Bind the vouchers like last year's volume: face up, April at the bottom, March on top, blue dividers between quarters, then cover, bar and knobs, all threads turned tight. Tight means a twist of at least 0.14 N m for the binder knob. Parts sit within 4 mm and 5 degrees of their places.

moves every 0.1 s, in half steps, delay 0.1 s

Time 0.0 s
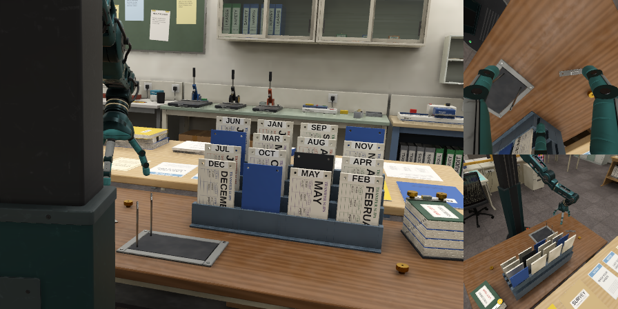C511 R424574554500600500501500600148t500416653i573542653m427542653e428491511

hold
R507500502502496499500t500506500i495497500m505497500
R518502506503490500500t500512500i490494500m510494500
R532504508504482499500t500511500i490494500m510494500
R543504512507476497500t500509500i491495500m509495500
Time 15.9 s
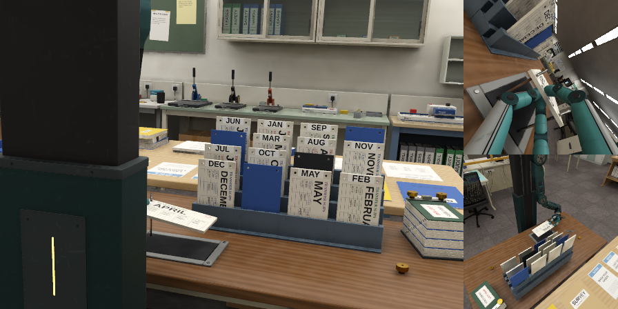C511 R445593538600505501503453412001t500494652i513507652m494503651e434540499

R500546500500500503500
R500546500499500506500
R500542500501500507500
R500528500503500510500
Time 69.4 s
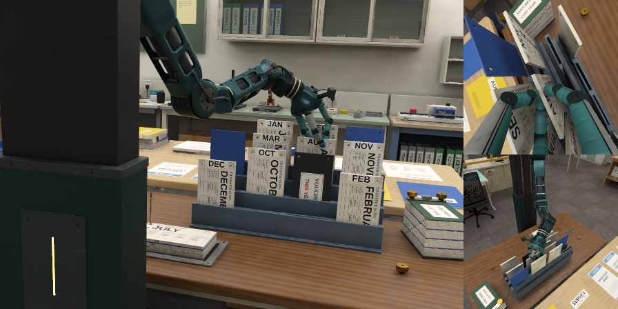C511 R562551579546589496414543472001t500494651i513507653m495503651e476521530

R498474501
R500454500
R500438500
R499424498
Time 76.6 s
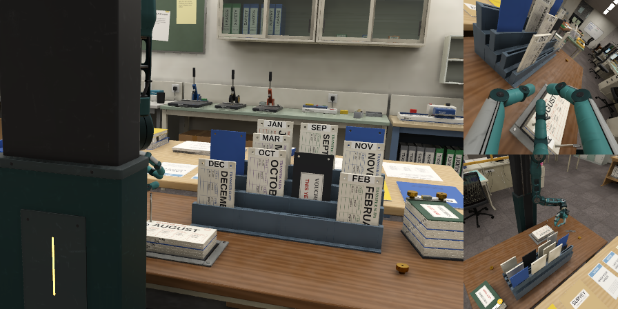C511 R453574558592539503503500400024t500480653i518510653m483510653e445536493

R608432542533528515500
R612434541531528513500
R611436539531528513500
R613438538531528513500
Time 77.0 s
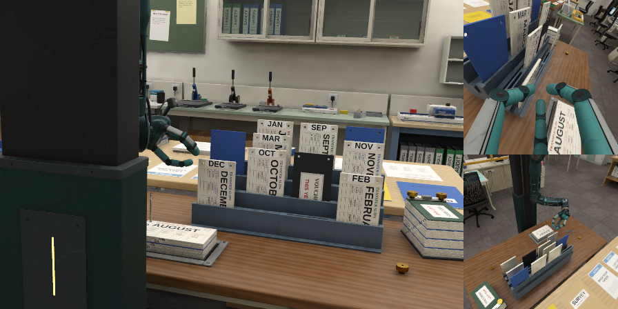C511 R476560567586550494480522404023t500480653i518510653m483510653e444536491

R613440538531526513500
R613440538530526515500
R614440537530526515500
R617440537530526515500
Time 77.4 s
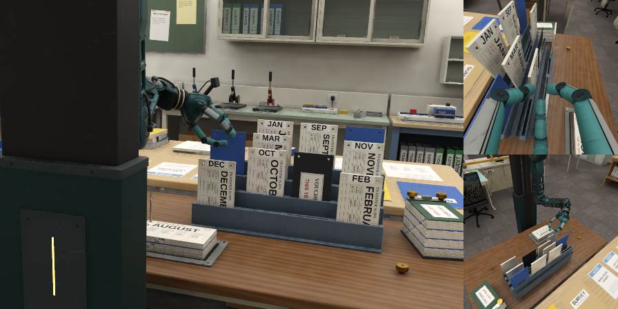C511 R499548575578562489458538418023t500480653i518510653m483510653e443536503

R617442534528526516500
R619444533525524516500
R620446532525524516500
R620448532527524517500
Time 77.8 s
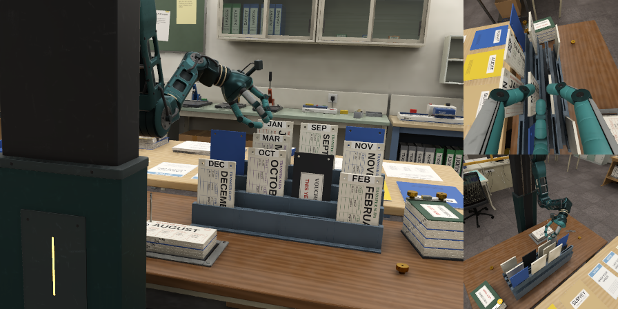C511 R524536582567573488438547437023t500480653i518510653m483510653e453531522

R622454530526524520500
R623464529526524520500
R615486525524522517500
R602512521520518515500
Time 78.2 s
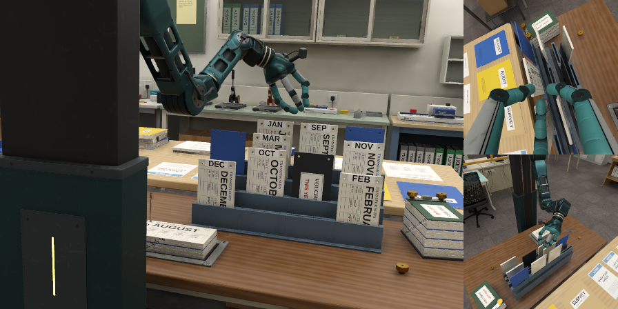C511 R549527588554584491422546458023t500480653i518510653m483510653e472519538

R571536515514512512500
R540552509511506507500
R514554504
R504544502
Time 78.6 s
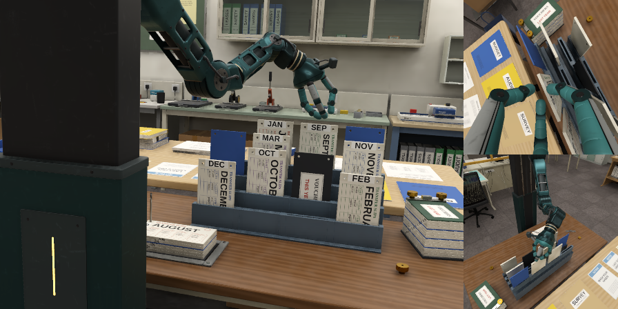C511 R565534592546589495414543471023t500480653i518510653m483510653e483510541

R498534501
R500526500
R500514500
hold
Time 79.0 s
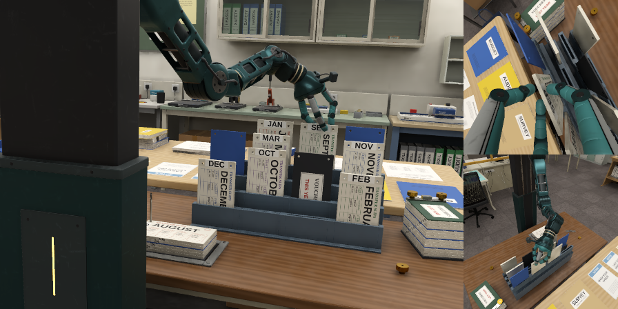C511 R566542592546589496414543472023t500480653i518510653m483510653e482512540

R500500500
hold
Rt500504500i497498500m503498500
Rt500506500i495497500m505497500
Rt500506500
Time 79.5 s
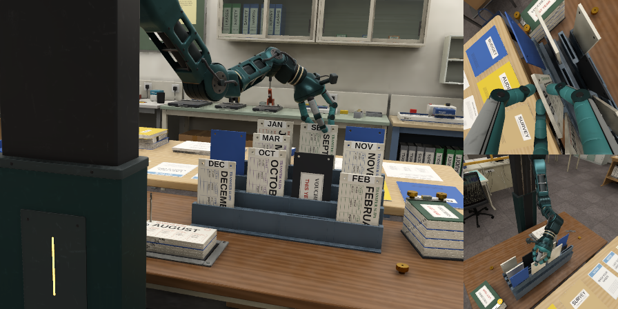C511 R566542592546589496414543472021t500482653i517510653m484509653e482512540

Rt500506500i495497500m505497500
Rt500506500i495497500m505497500
Rt500506500i499499500m505497500
R498500501t500501499m506497499
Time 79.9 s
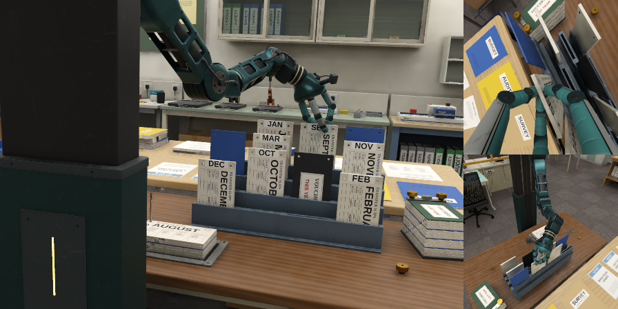C511 R566542592546589496414543472009t500488654i513507654m489506653e482512540

Rm506496499
Rt500507497i491495496m506497497
Rt500516493i480488489m516491489
Rt500523487i471483479m525486479
Rt500523485i468482476m527484477
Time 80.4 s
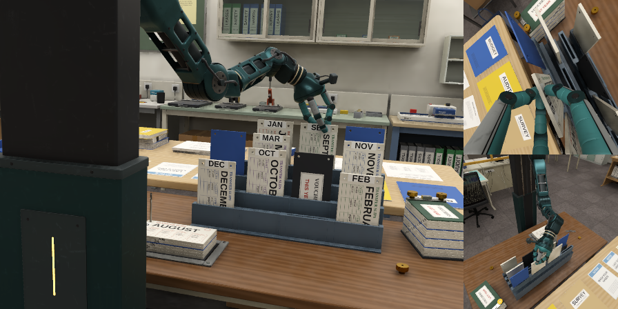C511 R566542592546589496414543472004t500493652i513508654m493504653e482512540

hold
Rm526485478
R500496500
R500482500
R500464500
R500444500
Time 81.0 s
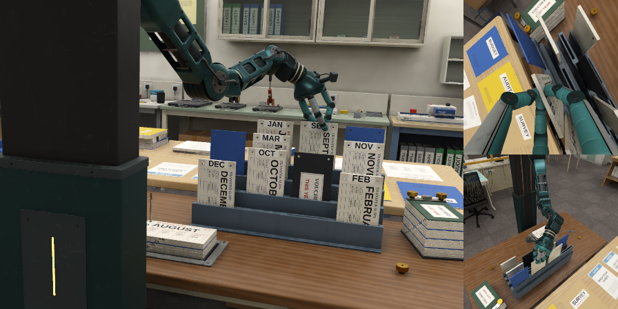C511 R566540592546589496414543472001t500494651i513507653m494503652e482512540

R500430500
R495416497499502498500
R487408493498502494500
R464406478492502483500
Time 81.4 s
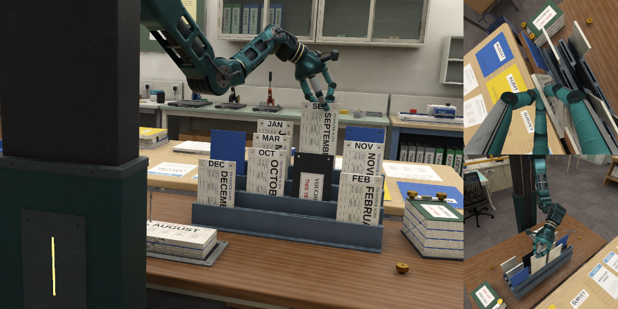C511 R565524592547588496415544472001t500494651i513507653m494503651e484509543

R438414458486502473500
R411436446481502464500
R391462441477500459500
R384492442476498460500
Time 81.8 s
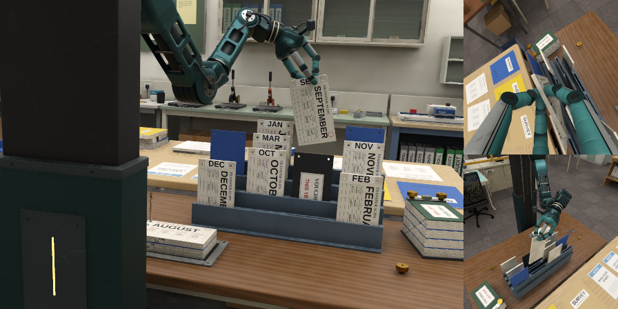C511 R551508583565575487426558467001t500494651i513507653m494503651e475514542

R382514443474496464500
R385534443471492470500
R388548444467488472500
R392556446466484476500
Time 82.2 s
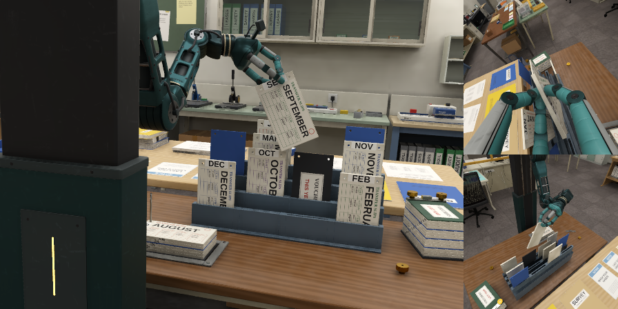C511 R526511570582554479444567452001t500494651i513507653m494503651e455529526

R393562447462482479500
R396568450462480482500
R399572451461478483500
R400576452457478485500
